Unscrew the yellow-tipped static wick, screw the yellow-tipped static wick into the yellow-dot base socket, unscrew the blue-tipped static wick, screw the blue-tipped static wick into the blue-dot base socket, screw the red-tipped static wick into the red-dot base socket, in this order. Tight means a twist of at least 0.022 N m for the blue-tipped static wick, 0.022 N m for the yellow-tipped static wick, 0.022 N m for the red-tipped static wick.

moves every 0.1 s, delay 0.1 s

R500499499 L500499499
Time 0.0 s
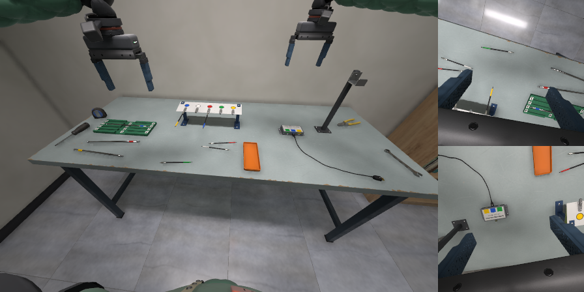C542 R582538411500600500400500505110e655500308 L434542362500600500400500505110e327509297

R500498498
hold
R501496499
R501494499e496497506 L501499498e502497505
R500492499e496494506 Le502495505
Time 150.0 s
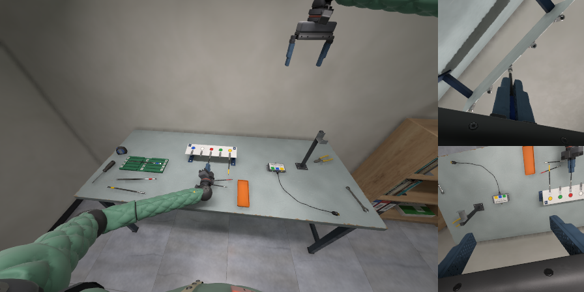C542 R582538410500600500400500505110e655501308 L481691416504505600442419507005e372651303

L499500499493500438500
L499500499493500439500e507518476
L500500499493499438500e510521474
L500500499493500439500
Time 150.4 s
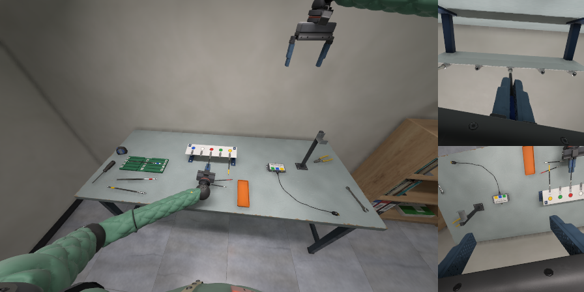C542 R582538410500600500400500505110e655501308 L482691416512508599401505511005e374660290

L500499499493500439500e516523472
L500499499493500439500e519522472
L500499499494500443511
L500499499495500460500e518516481
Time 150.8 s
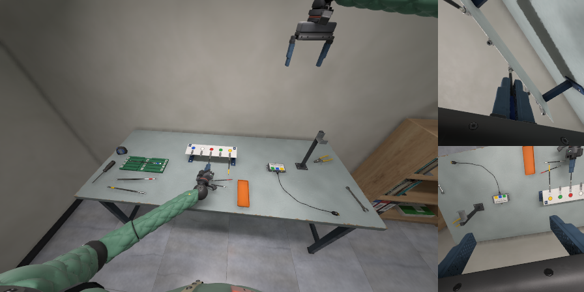C542 R582538410500600500400500505110e655501308 L482691416518504598439579508009e380670276

L499499499497500482500
L499498499
hold
hold
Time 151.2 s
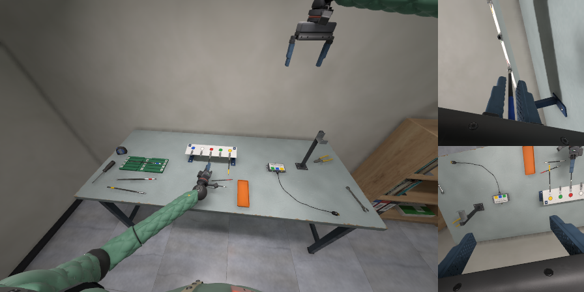C542 R582538410500600500400500505110e655501308 L482691416519504598452587505016e382671274

hold
hold
hold
L499499499503500522500e495491517
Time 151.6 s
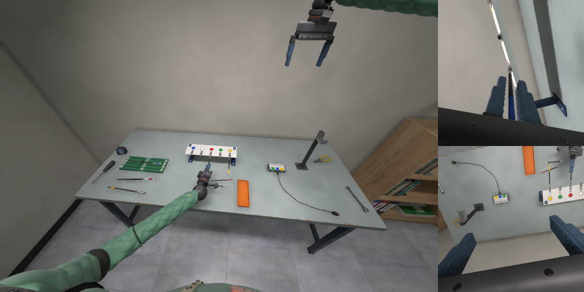C542 R582538410500600500400500505110e655501308 L482691416519504598452587505016e382671274

L498500499505500545500
L497499500506500558500e485477537
L498500499506500559500
L498498500506500560500e491478536
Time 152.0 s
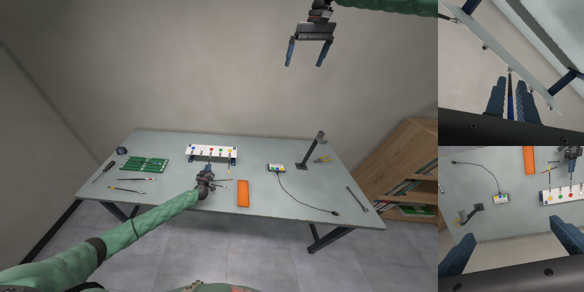C542 R582538410500600500400500505110e655501308 L482691416514508599406533511016e375664285

L498499499506500561500
L498498500506500560500e498480534
L498499499506500560500
L498497499507500562500e501481531
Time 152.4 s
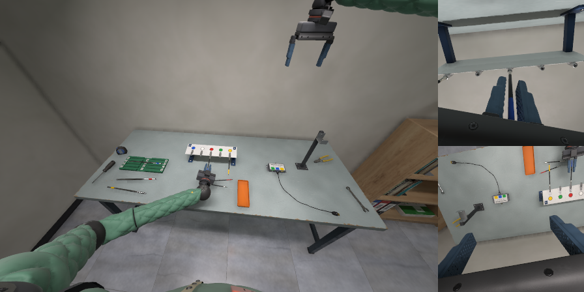C542 R582538410500600500400500505110e655501307 L481691416508508599410458510016e373657294

L499498499506500562500
L498497500506500561500e504482529
L499497499506500561500
L499497499507500560500e505482527
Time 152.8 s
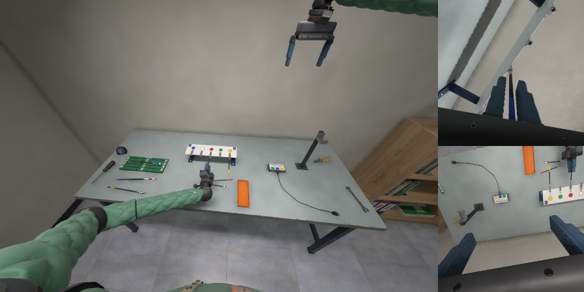C542 R582538410500600500400500505110e655501307 L481691415503501600486401502016e372648307

L500497499507500560500
L499497500506500560500e505481526
L500498499506499560500
L500497499507500560500e504480524
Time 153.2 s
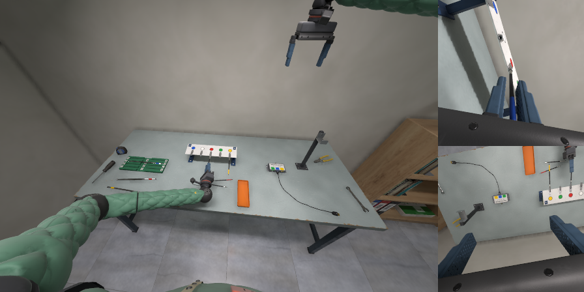C542 R582538410500600500400500505110e655501307 L481690415504495600558419493016e372642314

L500498499506500560500
L500497500506500559500e504477524
L501499499506500560500
L501498499506500561500e505474524
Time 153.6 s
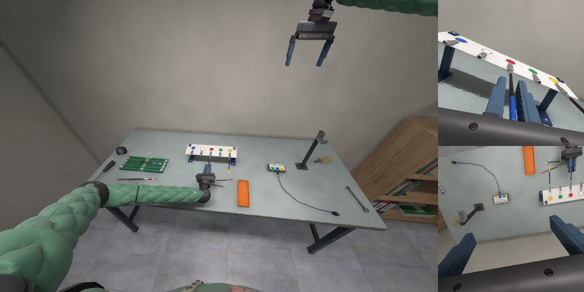C542 R582538410500600500400500505110e655501307 L482690415510491599599492489016e372633323

L500499498506500561500
L500498499507500561500e507472525
L500500499506500558484
L500499500504500538500
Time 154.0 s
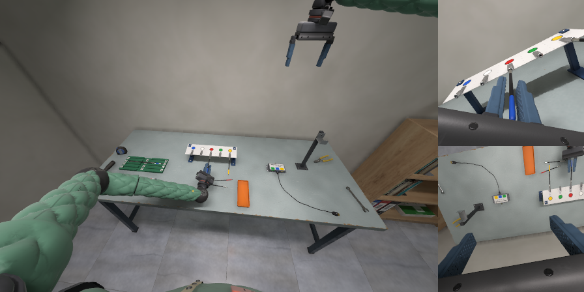C542 R582538409500600500400500505110e655501307 L482690415517493598570571493016e373622332

L500499499501500517500
L499499499500500503500
L499499499500500497500
L499498499498500478500e503511495
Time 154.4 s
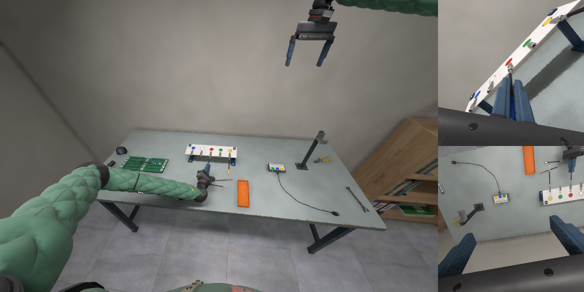C542 R582538409500600500400500505110e655501307 L482690415519495598551586495005e373618335

L499498499495500455500
L498498499494500442500e501528482
L498498499494500440500
L497498499493500439500e503527481
